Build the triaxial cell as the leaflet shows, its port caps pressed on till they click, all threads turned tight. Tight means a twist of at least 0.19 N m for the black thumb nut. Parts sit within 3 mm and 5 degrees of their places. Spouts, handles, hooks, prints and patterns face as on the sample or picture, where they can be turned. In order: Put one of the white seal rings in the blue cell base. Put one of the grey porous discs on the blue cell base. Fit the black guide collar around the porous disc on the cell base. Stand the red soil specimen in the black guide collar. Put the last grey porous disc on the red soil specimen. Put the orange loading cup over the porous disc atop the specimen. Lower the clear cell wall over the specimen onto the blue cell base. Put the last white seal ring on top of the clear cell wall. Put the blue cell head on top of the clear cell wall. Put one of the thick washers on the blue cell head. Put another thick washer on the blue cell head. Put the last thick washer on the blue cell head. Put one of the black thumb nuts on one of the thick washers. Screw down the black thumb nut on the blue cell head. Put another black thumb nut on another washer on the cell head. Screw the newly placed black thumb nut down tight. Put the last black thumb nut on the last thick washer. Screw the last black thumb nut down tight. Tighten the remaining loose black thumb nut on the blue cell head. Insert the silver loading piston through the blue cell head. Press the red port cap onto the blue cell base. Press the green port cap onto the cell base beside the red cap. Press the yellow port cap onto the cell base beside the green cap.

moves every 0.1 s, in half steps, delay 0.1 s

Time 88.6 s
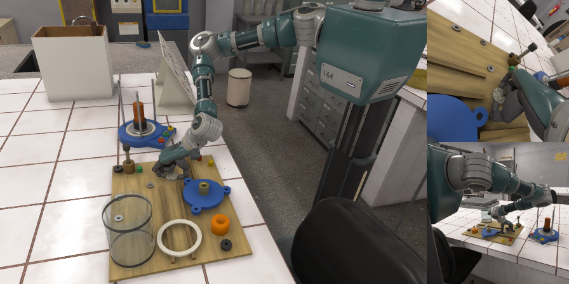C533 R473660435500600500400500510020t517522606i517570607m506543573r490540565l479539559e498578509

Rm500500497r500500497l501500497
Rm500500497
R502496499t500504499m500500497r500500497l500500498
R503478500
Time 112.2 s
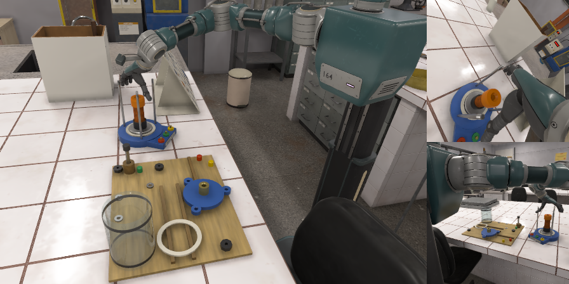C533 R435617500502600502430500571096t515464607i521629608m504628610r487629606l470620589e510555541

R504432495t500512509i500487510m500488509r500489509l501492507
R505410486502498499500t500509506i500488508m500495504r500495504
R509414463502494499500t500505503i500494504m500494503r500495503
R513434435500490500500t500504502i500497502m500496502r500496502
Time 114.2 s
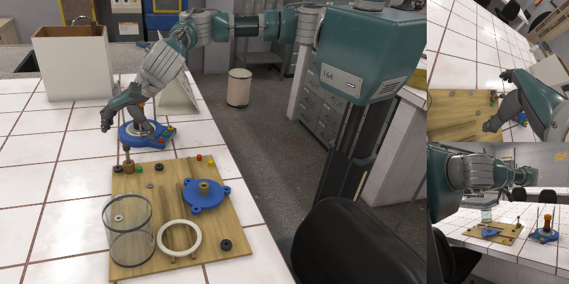C533 R450605410501600501403501526096t515481619i521612621m504613622r488613618l472611598e490555488

R520512397498482501500e508508414
R520512397498482501500e513508418
R522512396498482501500e518508418
R522512396498482501500e524506412
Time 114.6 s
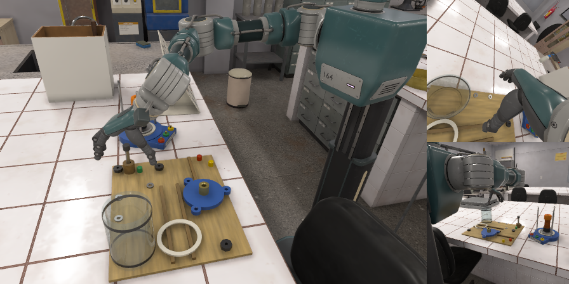C533 R454608387501600501401501513096t515481619i521612621m504613622r488613618l472611598e491556469

R521514402498482501500
R518516411498484501500
R515522436498488501500
R510532467
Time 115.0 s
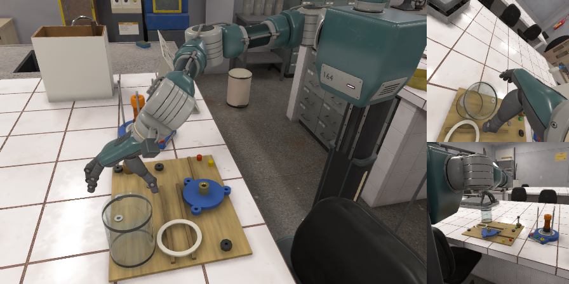C533 R458612367501600501400501500096t515481619i521612621m504613622r488613618l472611598e497558451

R504526489
hold
hold
R503498500
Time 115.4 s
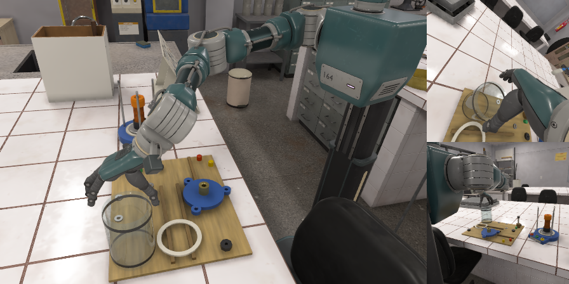C533 R458616364500600500400500499096t515481619i521612621m504613622r488613618l472611598e499561447

hold
hold
R506512501500498500500
R508524501
R507526502
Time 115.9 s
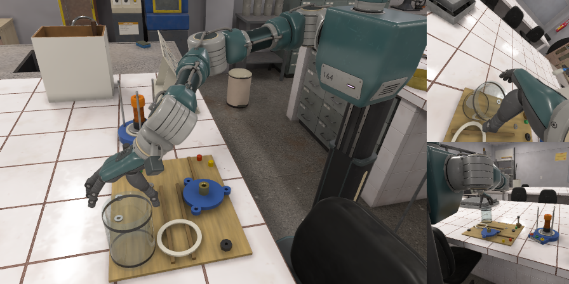C533 R459618364501600500400501498096t515481619i521612621m504613622r488613618l472611598e499561448

R506524501
R504522499
R504516499
R503508500
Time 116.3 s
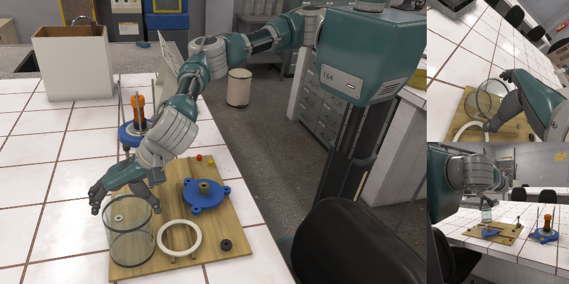C533 R459623364501600500400501498096t515481619i521612621m504613622r488613618l472611598e500564448

hold
R503500500
Rt500502501i500496502m500497501r500498501l500497502
Rt500504503i500493504m500495503r500496503l500495504
Rm500495503r500496503l500495504
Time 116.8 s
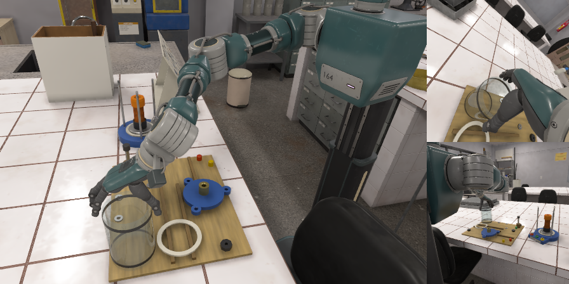C533 R459624364501600500400501498096t515481619i521611621m504612622r488613618l472610598e500565448

Rt500505502i500495502m500495502r500495503l500496503
Rt500505502i501500500m500494501r500494502l500495503
Rt500502501i500501500r500494501
Rm500495500r500495500
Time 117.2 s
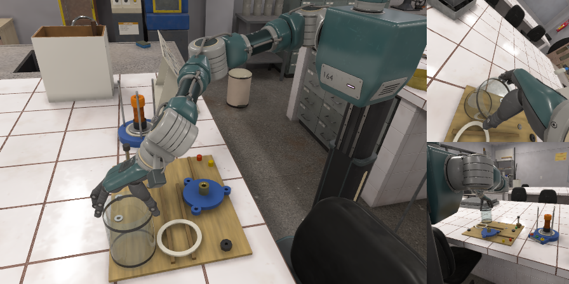C533 R459624364500600500400500498096t515485622i521607624m504606625r488607622l472604602e500565448

Rt500503501i500498500m500499500r500495500l501498501
Rt500516504i500491503m500496501r500497500
Rt501529505i500485504m500493501
R504500499501500502500t501537504i500482504m500488501
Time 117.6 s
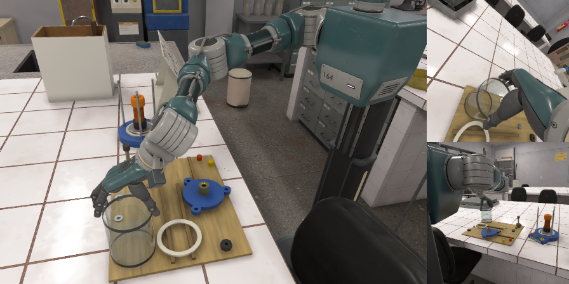C533 R459624364501600500400501498096t515486622i521607623m504604625r488601622l472601604e500565448

Rt501534504i499481505m500487501
Rt501535503i499478505m500483500r500495501l500497501
Rr500494501
Ri500477505r500495501
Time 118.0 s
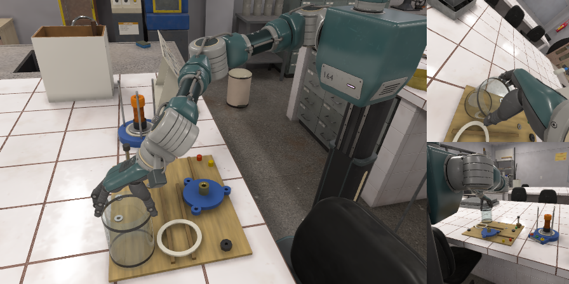C533 R459624364500600500400500498096t515490623i521607624m504604625r487600622l473598605e500565447

R503498500
R503478500e498484497
R503450500e494470499
R502414506t499536504i500479505e489454506
R502394516500502500500
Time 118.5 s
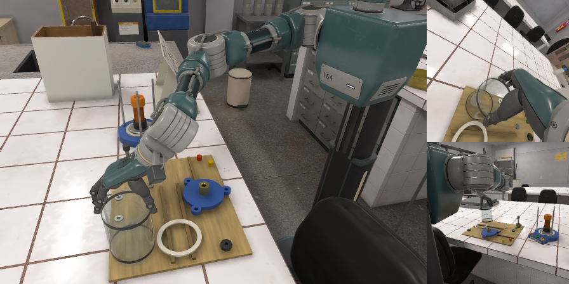C533 R459619364500600501400500498096t516490623i521606624m504604625r487599622l472597605e499562448

R497394540500508500500
R491410562500512500500
R487432582500514500500m500486500r501498500
R485448596500516500500e474476575
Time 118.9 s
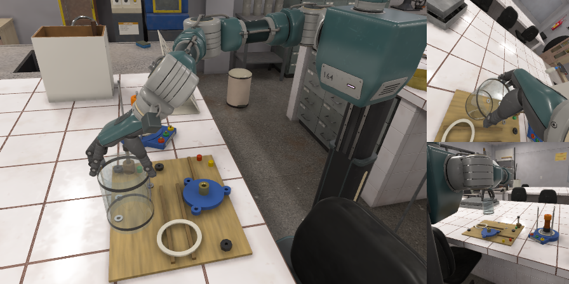C533 R458599372500600500400500503096t515488623i522606624m504603625r487599622l472597605e495552456

R484460602502518499500e480482580
R484462602502518499500e485484576
R486464601500518500500e489484578
R486464601500518500500
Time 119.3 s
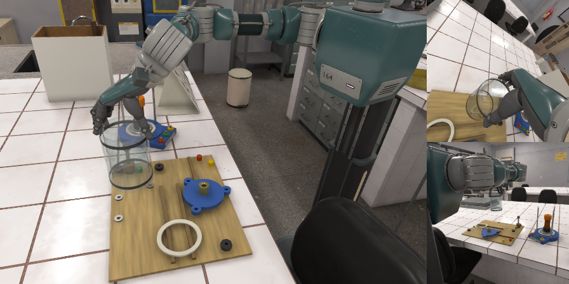C533 R453589394500600500401500516096t515488623i522606624m504603625r488599622l472597605e490548474

R486464601502518499500
R486466604502518499500
R484462602500518500500
R484462602500518500500e509488571
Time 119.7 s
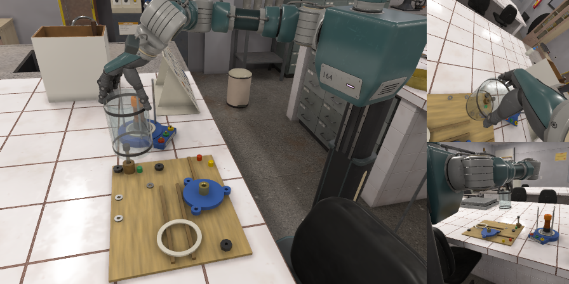C533 R449582417500600500404500529096t515488623i522606624m504603625r488599622l472597605e490546492

R486462601502518499500e513484570
R486464601502518499500t500537504i498480504r500497500e516486568
R486466601503518500500e518490564
R486462601501520502500e521492564
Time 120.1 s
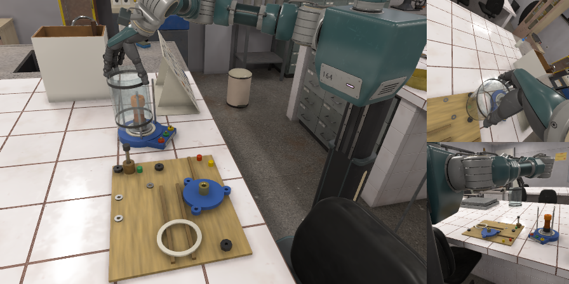C533 R445575439501600499409501542096t515488623i522606624m504603625r488599622l472597605e493543508

R486464601500518500500m501485500r501495501e522494559
R484464602500518500500e526496561
R484464602500518500500e527494555
R484462602502518499500e525492546
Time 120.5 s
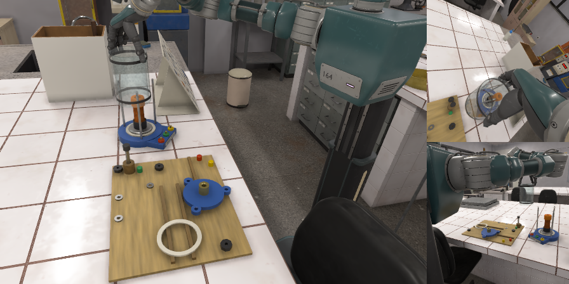C533 R441568462500600499416500554096t515489623i521605624m504604625r487599622l472597605e498542522

R486464601502518499500e524494542
R486470598501518502500
R487490592501518502500
R488516584500516500500
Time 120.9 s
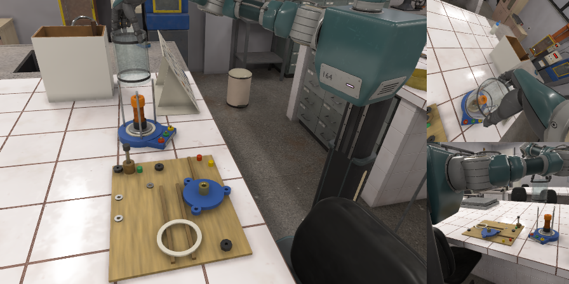C533 R437561485500600499424501565096t515489623i521605624m504603625r488599622l472597605e503540532

R493548558500510500500
R497570532501506502500t499535504r500496500
R501582512
R504586502
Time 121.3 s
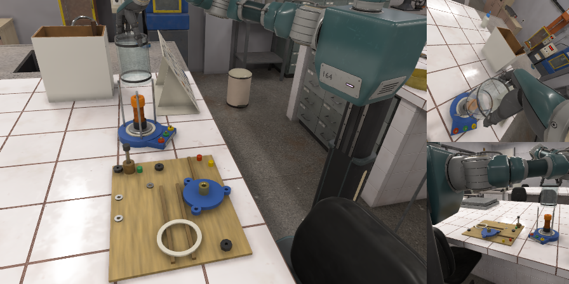C533 R435571498500600499430501571096t515489623i521605624m504603625r487599622l472597605e508545539

R506586498
R504584499m501484501r501495501e506516511
R504584499e504512505
R504584499e501514502
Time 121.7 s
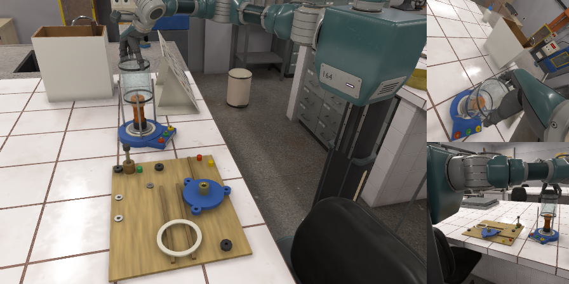C533 R435590499500600500430500572096t515489623i521605624m504603625r487599622l472597605e510549542

R504582499
R503574500
R503552500
R504528499
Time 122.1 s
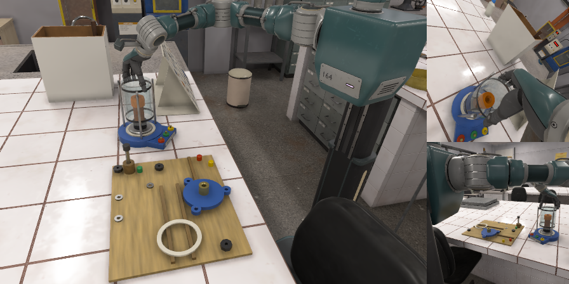C533 R435609499500600500430500572096t515488623i521605624m504603626r487599622l472597605e511553542

R506508498
hold
hold
hold
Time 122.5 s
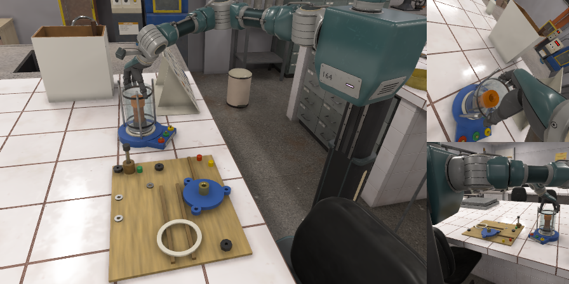C533 R435613499500600500430500572096t515488623i521605624m504603626r487599622l472597605e511554542

hold
R502498499t498535504i500482504
R502502499
R502504499500500503500
R502504499
R503504498500500503500
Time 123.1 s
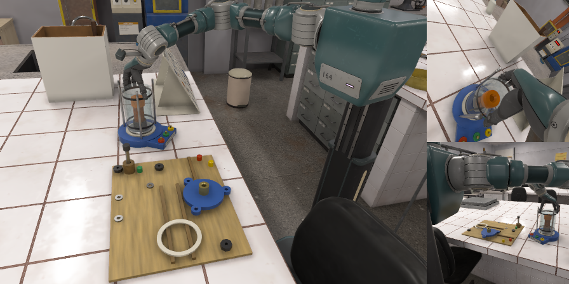C533 R434615499499600499430500572096t514489623i521605624m505603626r488599622l472597605e510554542

R503504498
R503504498
R503506500
R503506500
